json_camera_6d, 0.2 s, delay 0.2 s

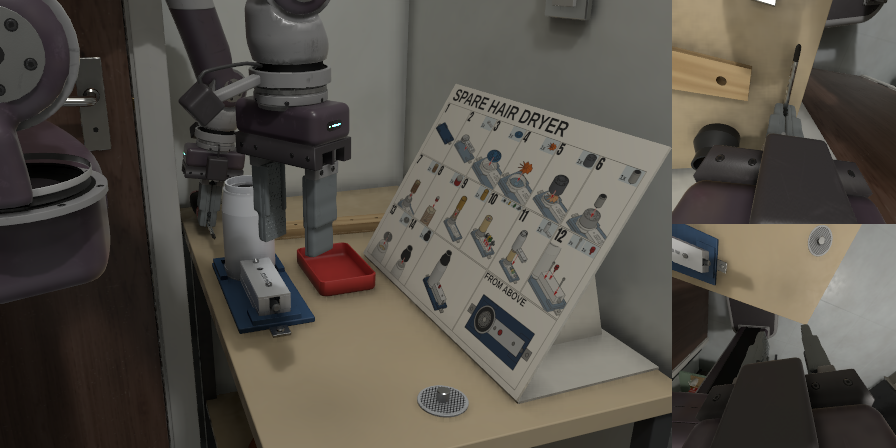R -38 8 624, 1 93 36, 77 22 -59, 48. L -220 -11 1149, -16 94 29, -93 -5 -36, 5. Base. Camera 429, 0 -94 -35
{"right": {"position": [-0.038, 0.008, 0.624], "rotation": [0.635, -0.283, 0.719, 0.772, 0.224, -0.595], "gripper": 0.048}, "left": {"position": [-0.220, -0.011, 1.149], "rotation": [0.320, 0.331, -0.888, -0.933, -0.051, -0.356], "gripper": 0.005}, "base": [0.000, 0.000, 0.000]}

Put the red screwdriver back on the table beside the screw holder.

{"right": {"position": [-0.038, 0.008, 0.625], "rotation": [0.635, -0.282, 0.719, 0.772, 0.225, -0.594], "gripper": 0.048}, "left": {"position": [-0.221, 0.005, 1.156], "rotation": [0.322, 0.334, -0.886, -0.932, -0.050, -0.358], "gripper": 0.000}, "base": [0.000, 0.000, 0.001]}
